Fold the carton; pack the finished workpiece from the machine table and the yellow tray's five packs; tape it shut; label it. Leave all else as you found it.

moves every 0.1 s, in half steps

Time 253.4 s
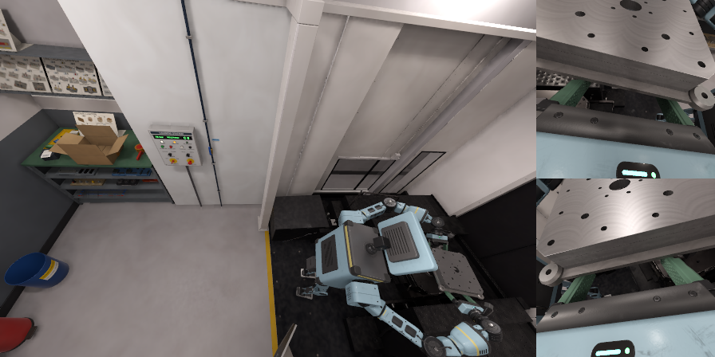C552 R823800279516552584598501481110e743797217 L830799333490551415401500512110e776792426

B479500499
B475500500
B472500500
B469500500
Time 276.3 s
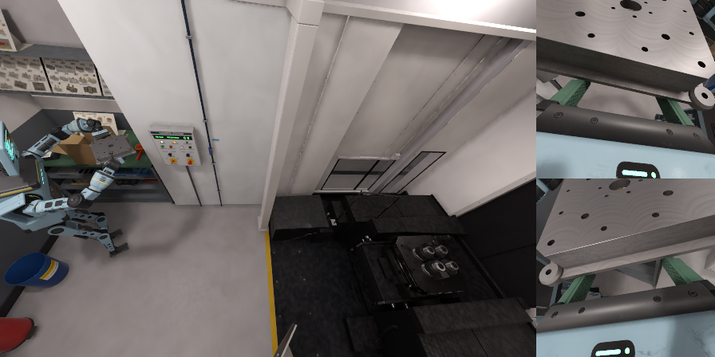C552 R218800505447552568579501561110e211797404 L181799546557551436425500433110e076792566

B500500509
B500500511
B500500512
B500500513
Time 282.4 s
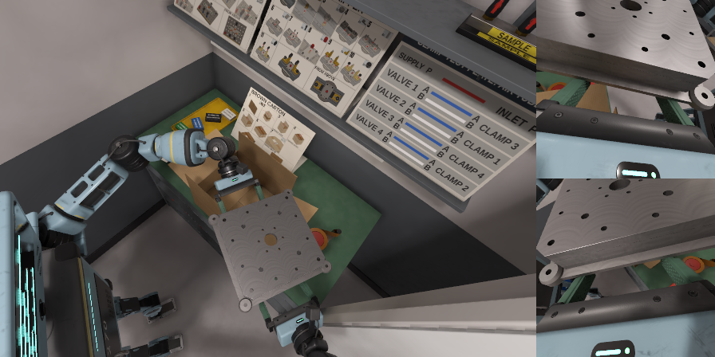C560 R527688271467552579592501539110e494685176 L502687321539551423411500455110e406680368

B500500517
B500500517
B500500516
B500500515
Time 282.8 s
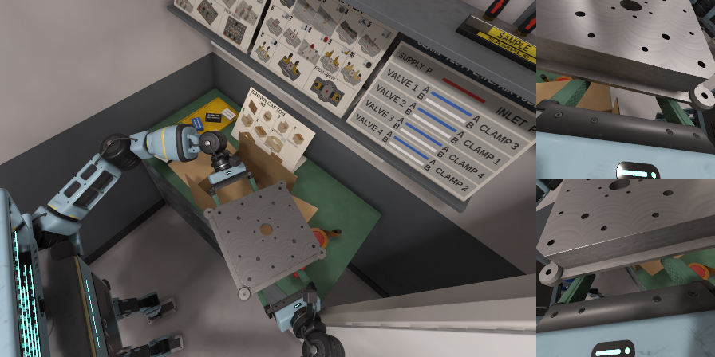C560 R525688278463552577590501543110e497685181 L499687326542551425413500451110e399680369

B500500514
B500500513
B500500511
B500500510
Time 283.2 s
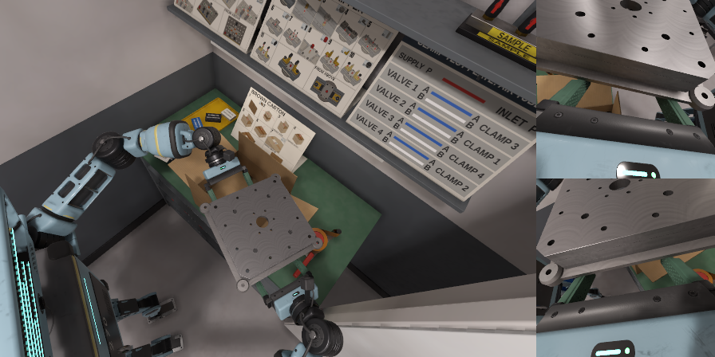C560 R523688284460552576588501547110e499685186 L495687331546551427415500447110e394680369

B500500508
B500500506
B500500504
hold
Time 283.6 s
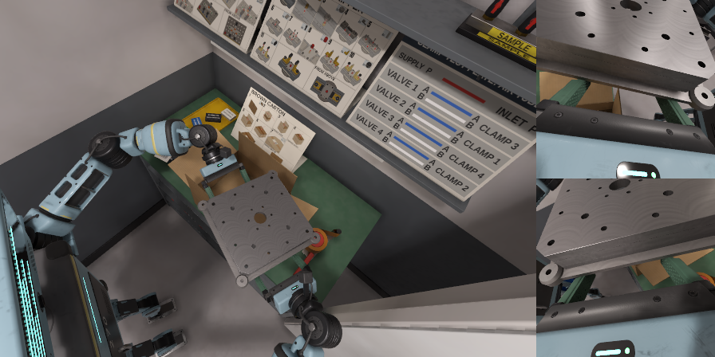C560 R522688287458552575588501548110e500685188 L493687333547551428416500445110e392680370

hold
B500500502
B500500505
B500500508
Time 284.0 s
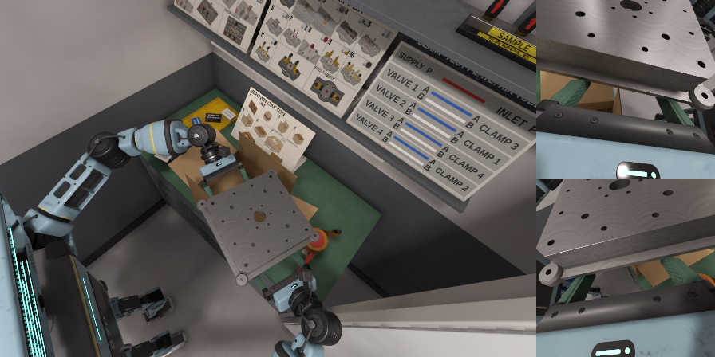C560 R522688288458551575587501549110e501685189 L492687334547551428417500445110e391680370

B500500509
B500500511
B500500512
B500500514
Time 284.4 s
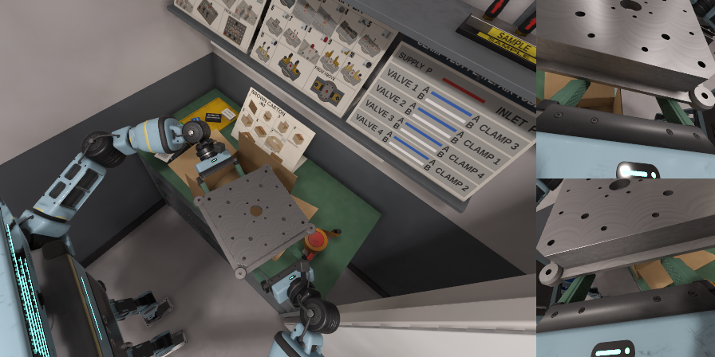C560 R521688293455552573586501552110e502685193 L489687338550551430418500442110e387680370

B500500515
B500500516
B500500517
B500500517
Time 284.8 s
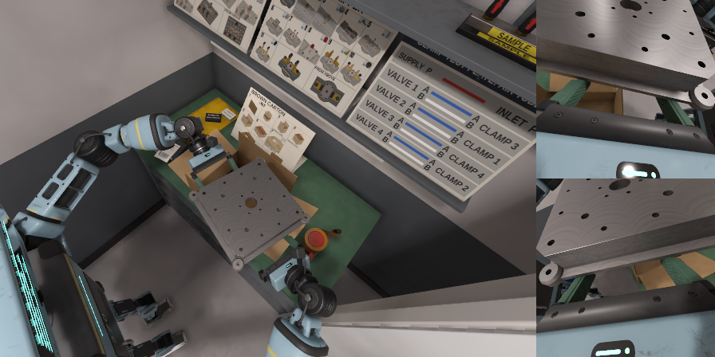C560 R518688300451552571583501556110e505685199 L484687343554551433422500438110e381680370

B500500517
B500500517
B500500517
B500500515
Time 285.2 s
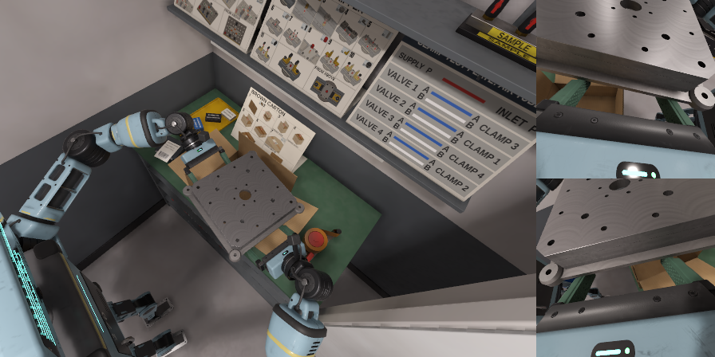C560 R514688307448552568580501561110e507685205 L478687349557551436425500434110e374680370

B500500514
B500500513
B500500512
B500500510
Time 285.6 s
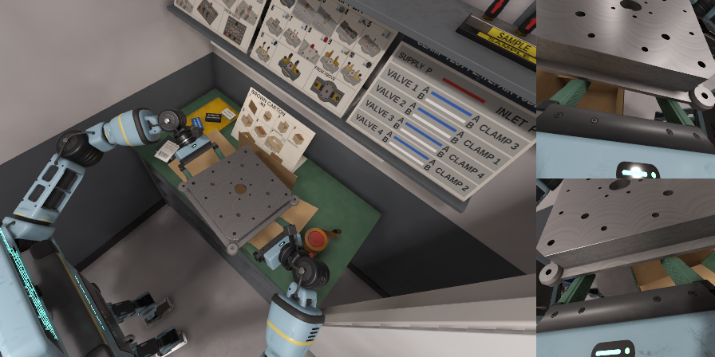C560 R512688312445552566577501564110e508685210 L474687352559551438428500431110e369680369

B500500507
B500500505
B500500503
B500500502
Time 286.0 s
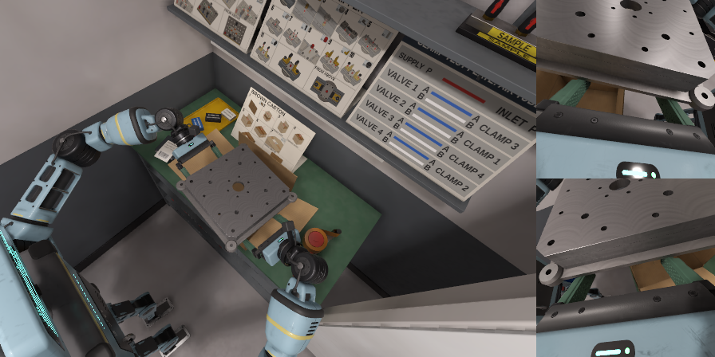C560 R511688314444552565576501565110e508685213 L473687353560551439428500430110e367680369

B500500504
B500500510
B500500517
B500500522
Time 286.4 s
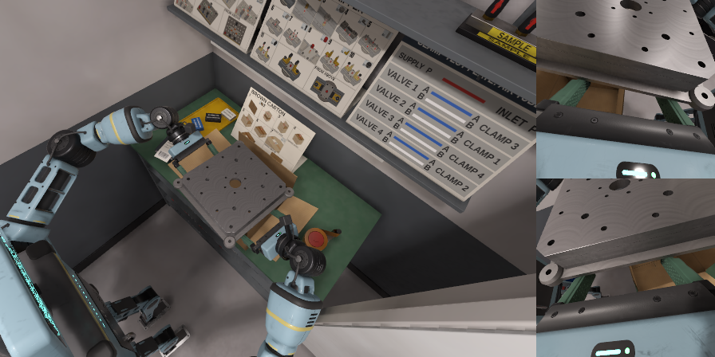C560 R508688318442551563574501567110e509685216 L469687356562551441431500428110e363680369

B500500524
B500500523
B500500521
B500500517
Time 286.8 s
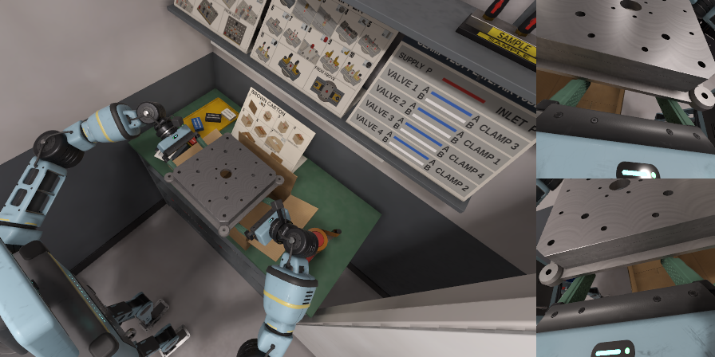C560 R503688327438552559569501572110e511685225 L461687362566551445436500423110e354680367

B500500511
B500500505
hold
hold
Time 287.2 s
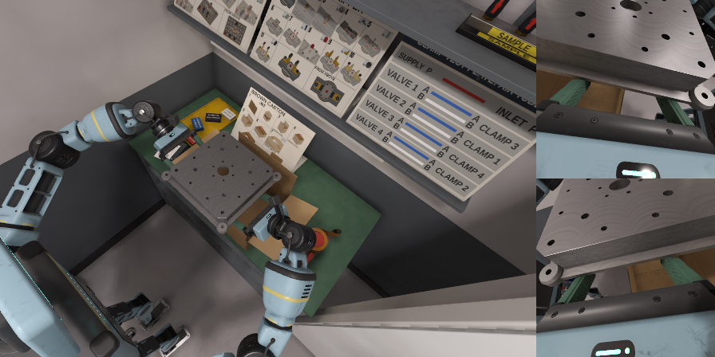C560 R502688329437552558568501573110e511685228 L459687363567551446437500422110e352680366

R495496495500500500500 L495496495500500500500
hold
B501500501
R495472497 B502500501
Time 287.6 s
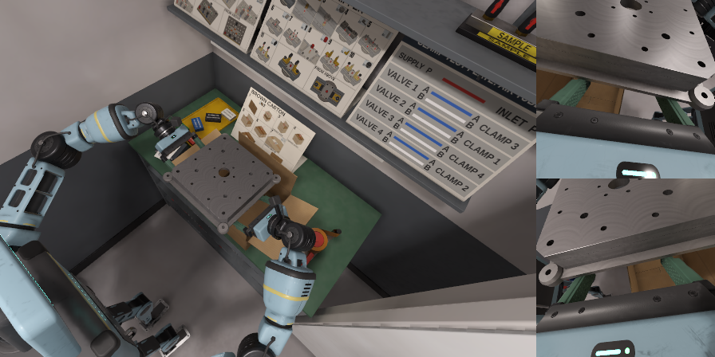C560 R502691329437553557568503573110e511686228 L459689364566552446437497422110e352681367

L497472492 B503500500
L497478492 B503500500
B504500500
B505500500
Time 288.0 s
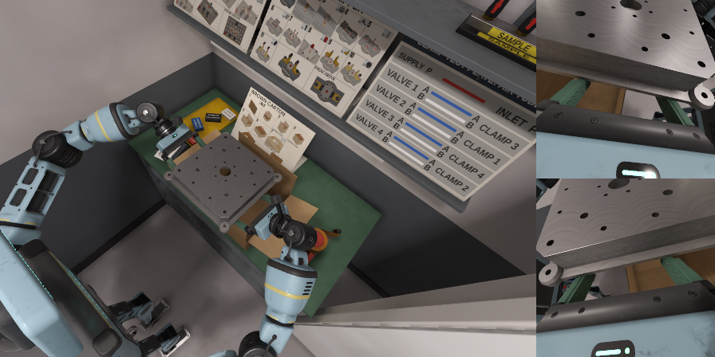C560 R503691330437553557568503573110e512686229 L460689365566552446438498422110e353681368

B506500500
B507500500
B507500500
B508500500
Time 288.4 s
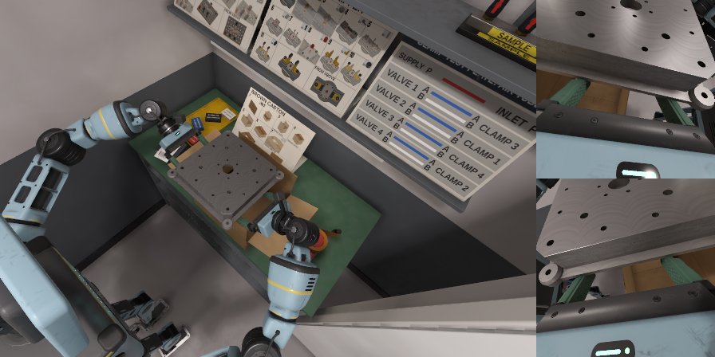C560 R505691332437553557568503573110e514686232 L462689367566552446438498422110e355681370

B508500500
B509500500
B509500500
B510500500
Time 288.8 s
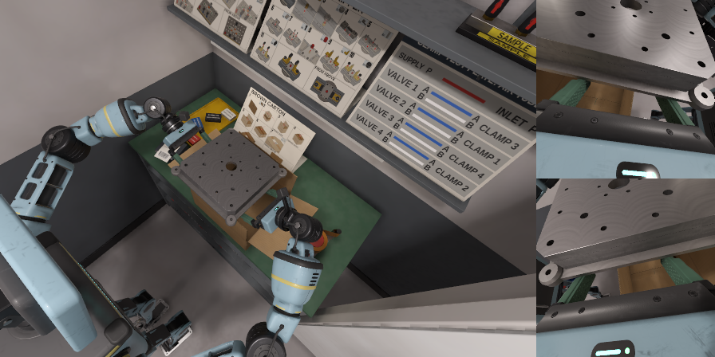C560 R508691335437553557568503573110e516686234 L465689370566552446438498422110e357681373

B510500500
B511500500
B511500500
B511500500
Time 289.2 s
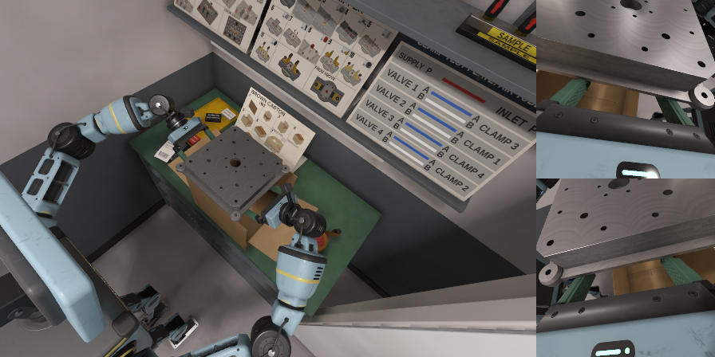C560 R511691339437553557568503573110e519686238 L468689374566552446438498422110e360681376

B510500500
B511500500
B511500500
B511500500
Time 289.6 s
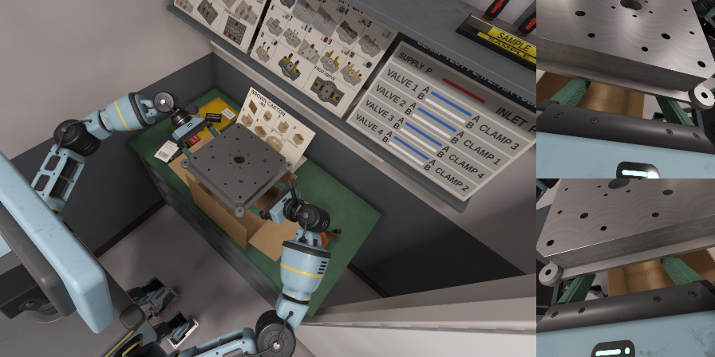C560 R513691342437553557568503573110e523686242 L470689377566552446438498422110e363681380

B510500500
B510500500
B510500500
B510500499
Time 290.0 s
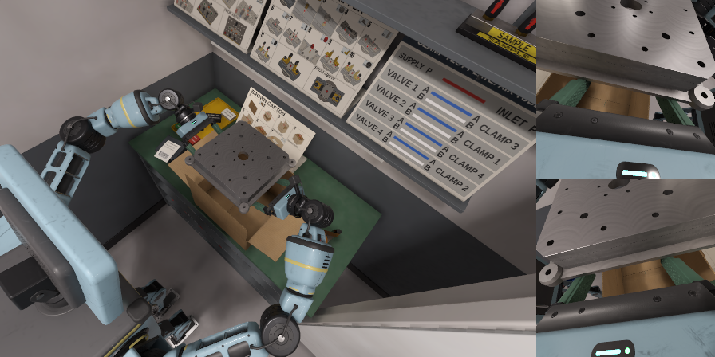C560 R516691346437553557568503573110e525686245 L473689381566552446438498422110e366681383

B509500499
B508500500
B508500501
B508500500
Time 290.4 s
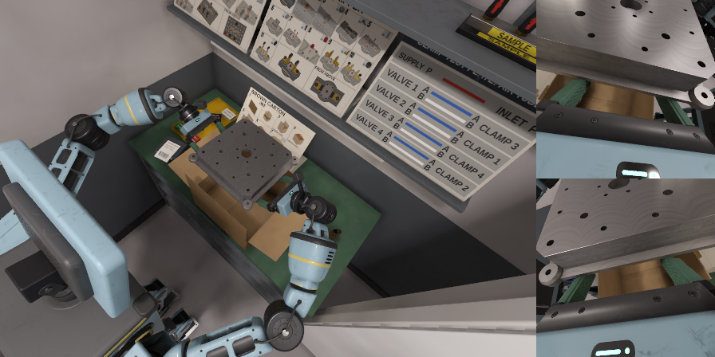C560 R519691348437553557568503573110e528686248 L476689383566552446438498422110e369681386

B507500500
B506500500
B505500500
B504500500
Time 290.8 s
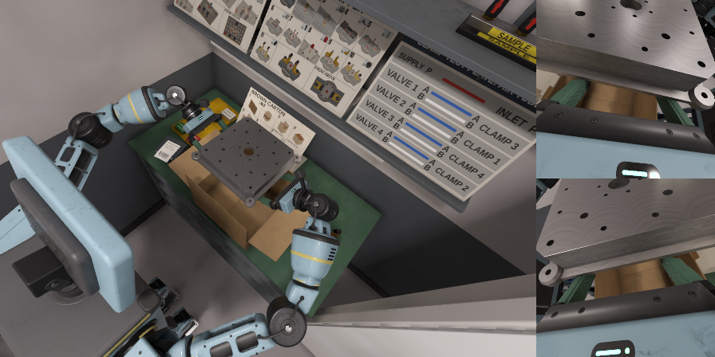C560 R521691350437553557568503573110e530686250 L478689385566552446437498422110e371681388

B504500500
hold
B502500500
hold
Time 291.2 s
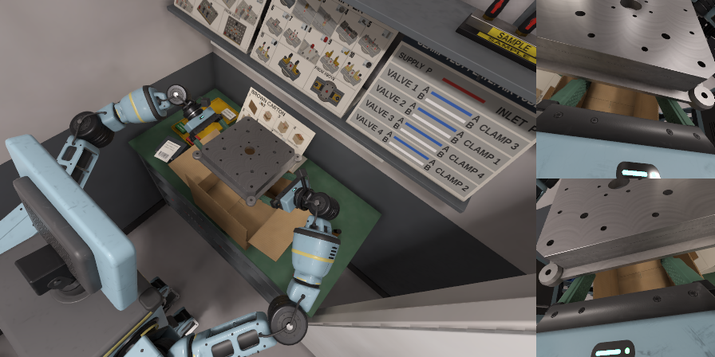C560 R521691351437553557568503573110e530686251 L478689386566552446437498422110e372681389

hold
B501500500
B502500500
hold
hold
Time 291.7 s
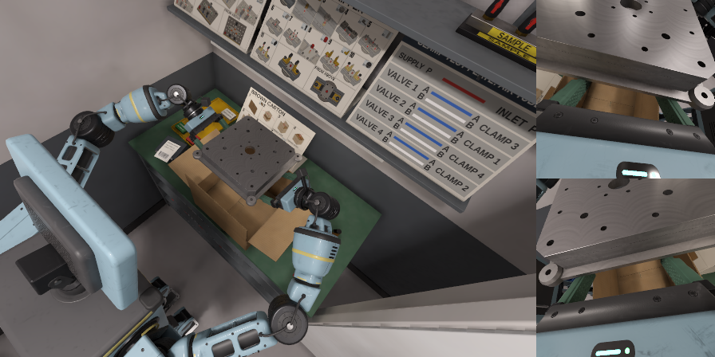C560 R522691351437553557568503573110e531686251 L479689386566552446437498422110e372681389

B501500500
B502500500
B503500500
B504500500
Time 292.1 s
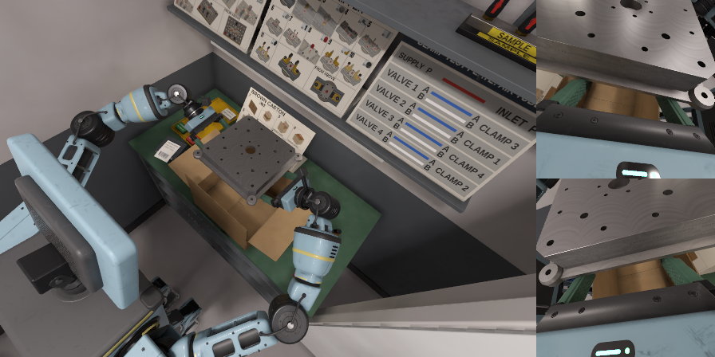C560 R522690352437553557568503573110e531686252 L479689387566552446437498422110e372681390

B505500500
B506500500
B506500500
B506500500
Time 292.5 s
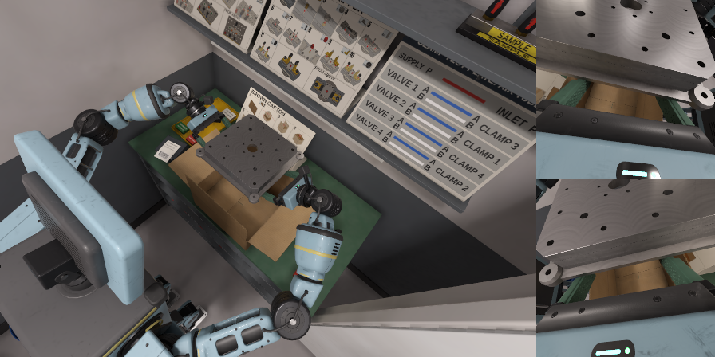C560 R524691354437553557568503573110e533686253 L481689389566552446437498422110e374681392

B507500500
B508500500
B509500500
B509500500
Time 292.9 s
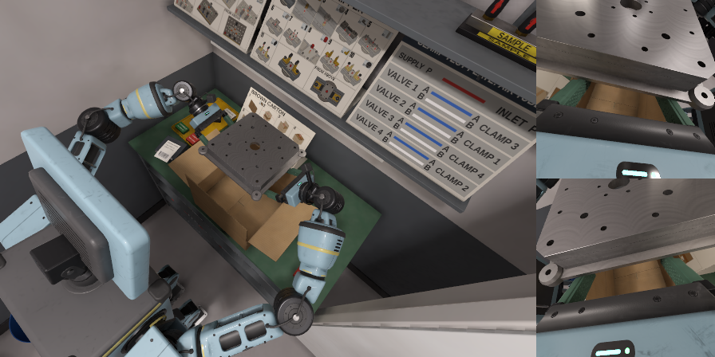C560 R526691356437553557568503573110e535686256 L483689391566552446437498422110e376681394

B509500500
B510500500
B510500500
B510500500
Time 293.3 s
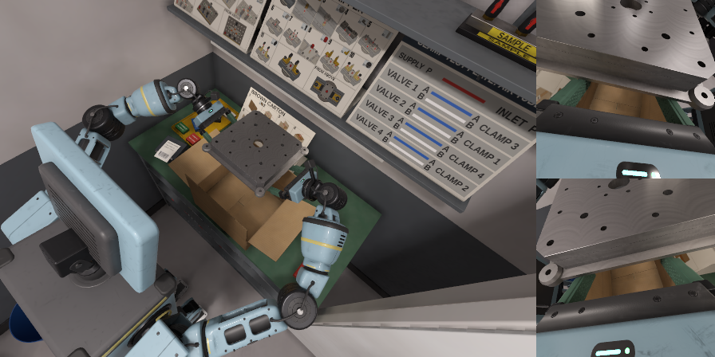C560 R529691360437553557568503573110e538686259 L486689395566552446437498422110e379681398

B511500500
B511500500
B511500500
B511500500
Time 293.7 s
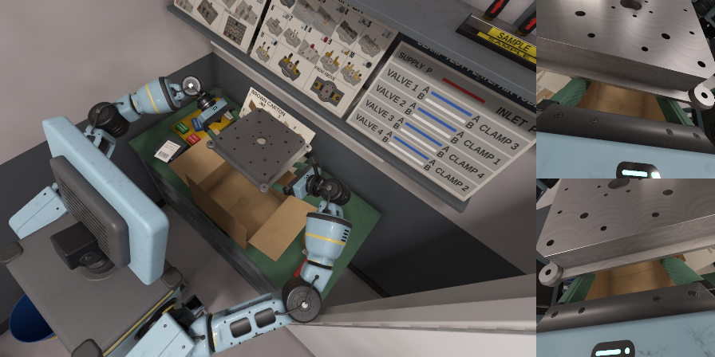C560 R532691363437553557568503573110e541686263 L489689398566552446437498422110e382681401

B511500500
B511500500
B510500500
B510500500
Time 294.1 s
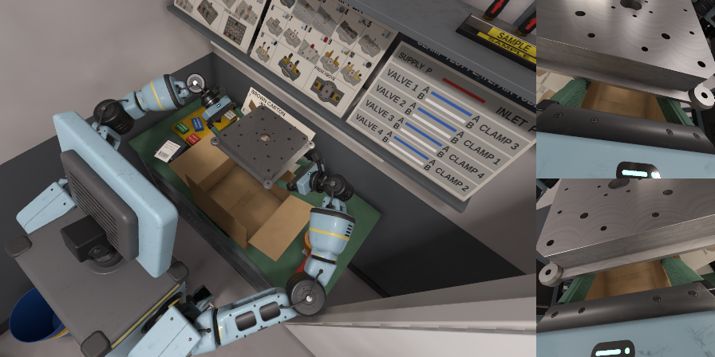C560 R535691367437553557568503573110e544686266 L492689402566552446437498422110e385681405

B510500500
B510500499
B509500499
B509500500
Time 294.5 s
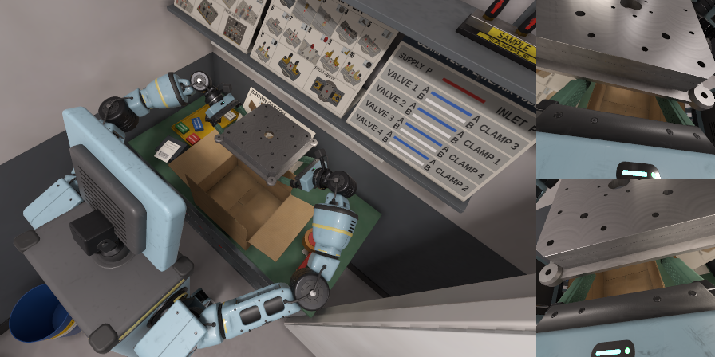C560 R538691370437553557569503573110e547686269 L495689405566552446437498422110e388681408

B508500501
B507500500
B507500500
B507500500
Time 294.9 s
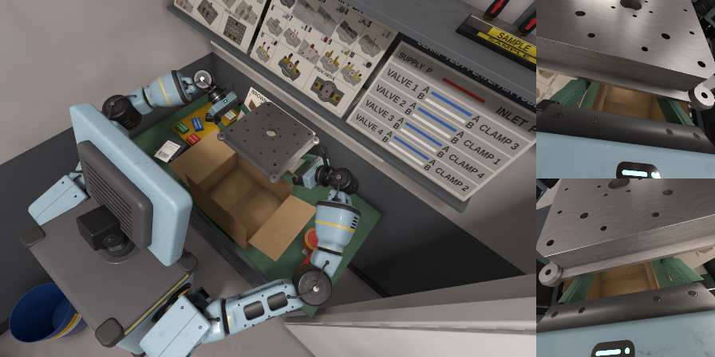C560 R540691372437553557569503573110e549686272 L497689407566552446437498422110e390681410

B506500500
B505500500
B504500500
B503500500
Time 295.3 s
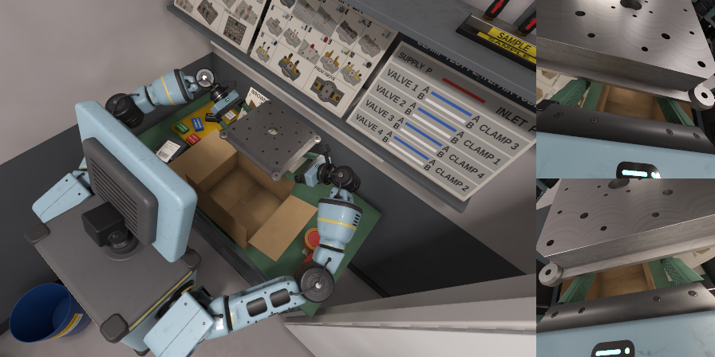C560 R541691374437553557569503573110e550686274 L498689409566552446437498422110e392681412

B502500500
hold
B501500500
hold
hold
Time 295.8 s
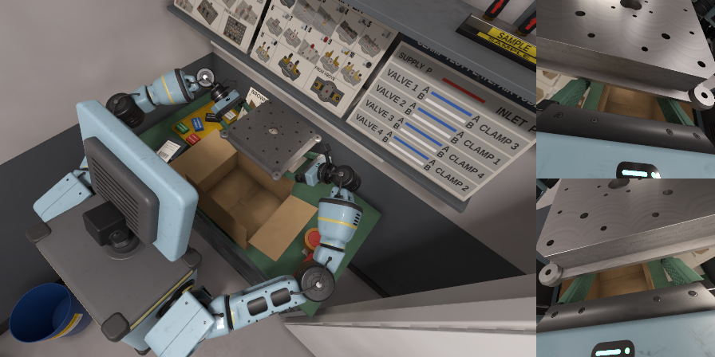C560 R542691375437553557569503573110e551686274 L499689410566552446437498422110e392681413

hold
hold
R487468494508498499500 L496468491
R483460495510496498500 L500464486505502491500
R479456498512494498500 L501460482504502489500
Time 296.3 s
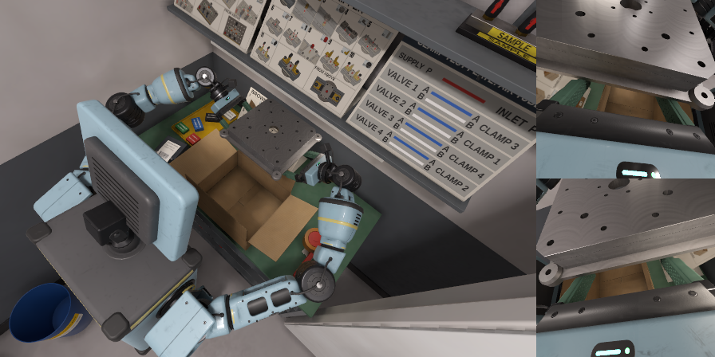C560 R542689375437553557569502573110e551685274 L499688410566552446437498422110e392680413

R475460498512492498500 L502462479
R474466501 L503468481
L503474483503502493500
L505478483
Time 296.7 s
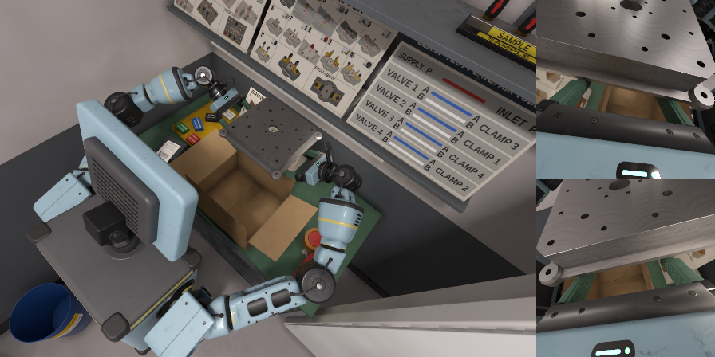C560 R541687374437552558568501573110e551685274 L498686409567551446438500422110e391680413

hold
hold
R459490485506492497500 L488490470503504495500
R440504472505492495500 L470504457506504497500
R431512466 L458514448
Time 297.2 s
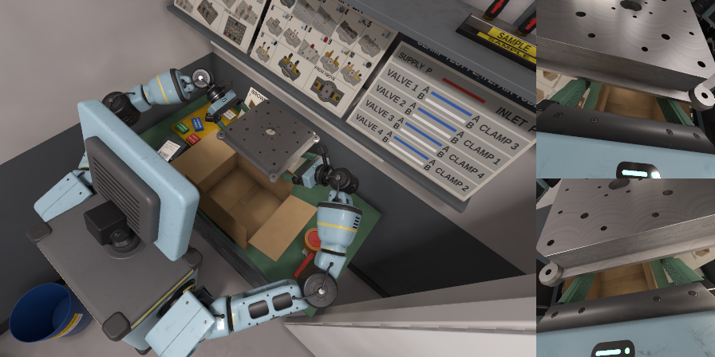C560 R538690372438553558569501573110e553687269 L495689407567552447438500422110e386681414

R431506466505490495500 L458510448506504497500
R435508467503490495500 L461510452506504499500
R436512469503490495500 L463512454506506499500
R438514468503490495500 L463512454504506499500
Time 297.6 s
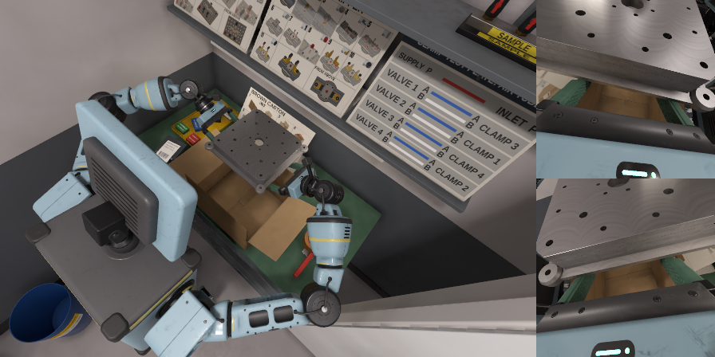C560 R529696365439554558569500573110e555689259 L487695401567554449438502421110e374683415

R437512466503488495500 L463514452504506499500
R438512468505488493500 L463514454506506499500
R440516470505488493500 L466518455506508501500
R447520477503488491500 L473522462506508501500
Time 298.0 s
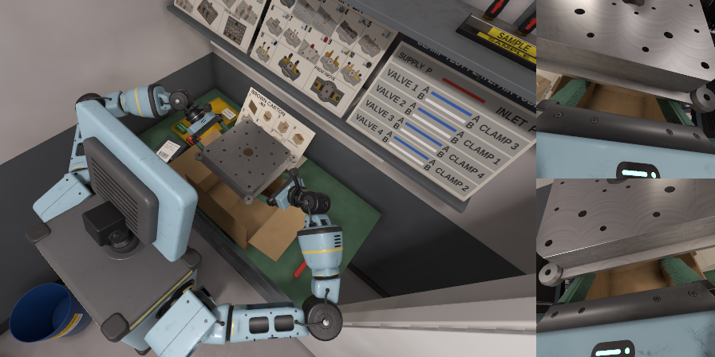C560 R520703358441557556569500573110e555691251 L478702394566557450438502421110e364685414

R456528483500488490500 L480530467507506505500
R466534490500490488500 L490536475509506506500
R473536495500490488500 L496536480509506506500
R478516500 L503518483507506503500
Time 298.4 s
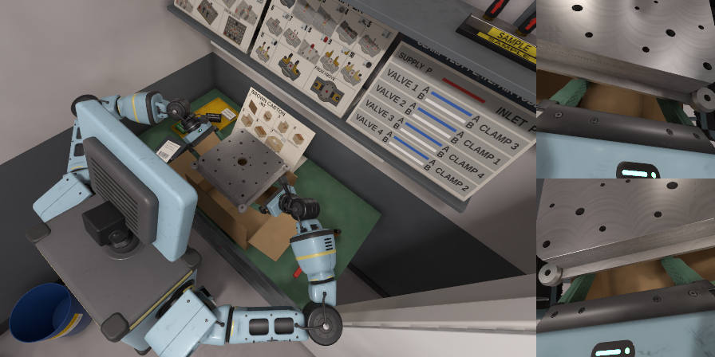C560 R516715354444564553568500573110e555693249 L472714391561563453437503422110e361687414

R480492502505488495500
hold
R480478504
hold
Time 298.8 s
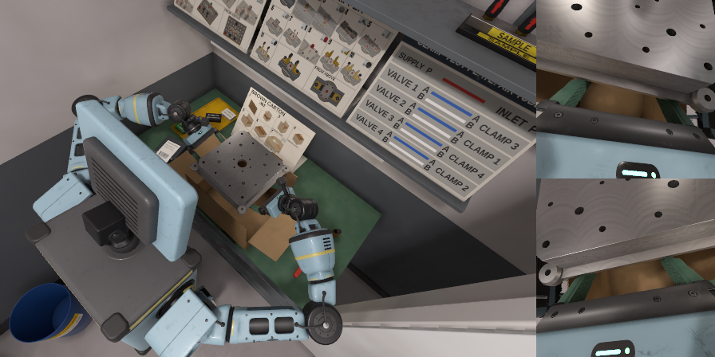C560 R516717353445566552568500573110e555693249 L472715391561564454437503422110e361687414

L507484484
hold
hold
R483508507507490495500 L510512488504506499500
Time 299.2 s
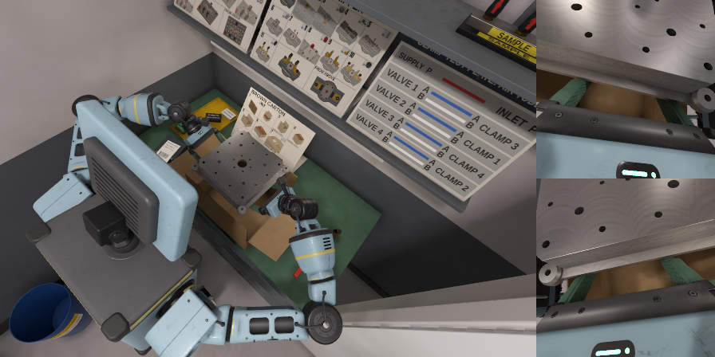C560 R516717354445566551568500573110e555693250 L472716391561565454437503422110e361687414

R488538510505490491500 L513540492507506503500
R488558510502490489500 L513562492507506505500
R488554510502490489500 L513558492507506505500e523504504
R483554507502490487500 L508558486507506505500
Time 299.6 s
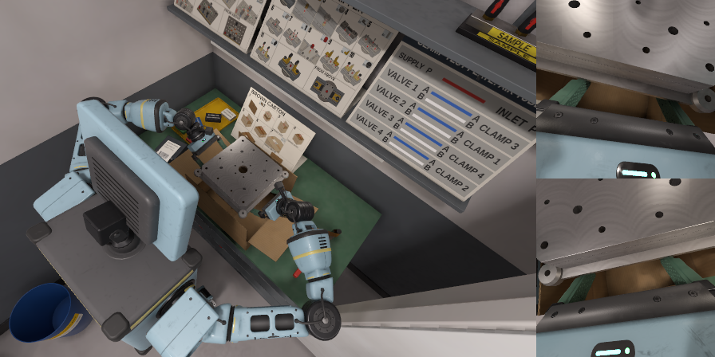C560 R517729354448570549568500573110e556697251 L473728392558569456437503422110e364690415

R481556505502490487500 L507558484509506506500
R481554505500490486500 L507558484510506508500
R483552507499490484500e499502527 L509554484512506508500
R483548509499490482500e499498529 L510552486512506510500
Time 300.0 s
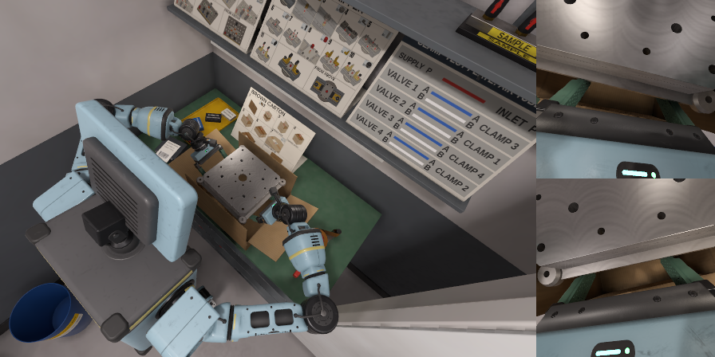C560 R517748354454578543568500573110e555700254 L473746393551577461436504423110e367693415

R483544507497490482500e498500533 L509548484514506512500
R483540509497490482500 L509544484514506512500
R482536511499490482500 L511538484514506512500
R482532511499490482500 L511536484514506512500
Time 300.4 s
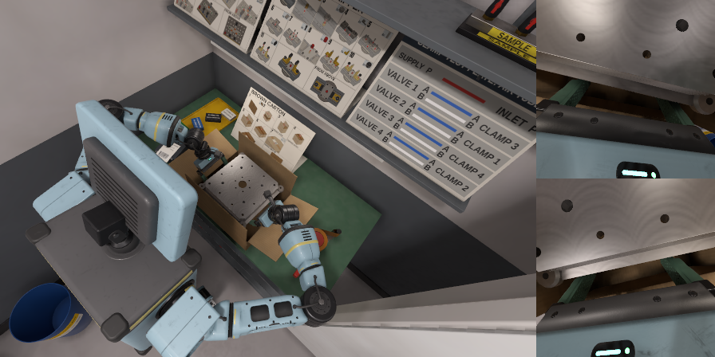C560 R518762353463586534568500574110e555701259 L472761394542586470436504424110e374693416

R482528513497488482500 L513532483512504512500
R480522514496490480500 L515524483512504512500
R478518514496490478500 L515520483514506512500
R478512516496490476500 L515514483517506515500
